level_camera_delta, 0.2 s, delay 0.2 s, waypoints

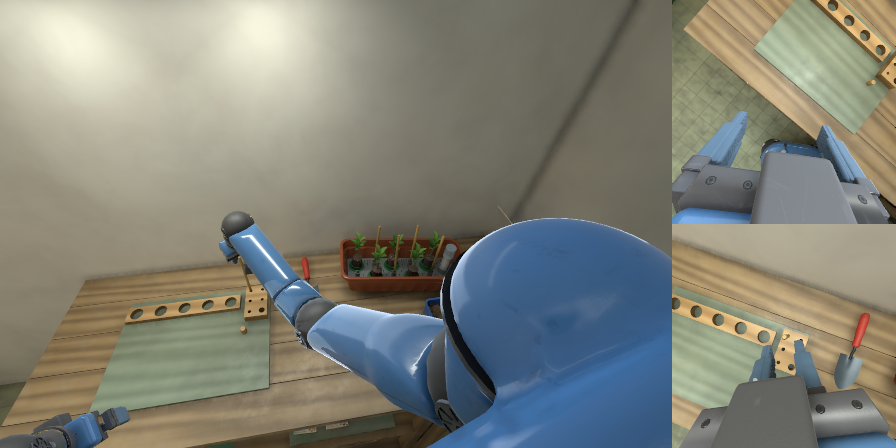R -300 694 595, -26 90 34, 78 -1 62, 28. L -446 644 122, -26 91 33, 78 0 62, 94. Base. Camera 956, 0 68 73, 100 0 0

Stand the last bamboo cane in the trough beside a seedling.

R493531515500500500500 L501500500499500500500 B500500500
